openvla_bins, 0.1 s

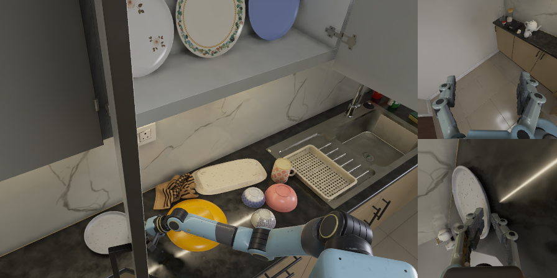R -297 378 1374, -81 37 46, 58 67 47, 15. L 13 525 218, -87 44 25, 2 -47 88, 104. Camera 1228, 7 -75 -66

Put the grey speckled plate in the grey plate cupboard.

128 128 129 128 128 128 36 128 128 128 128 128 128 255
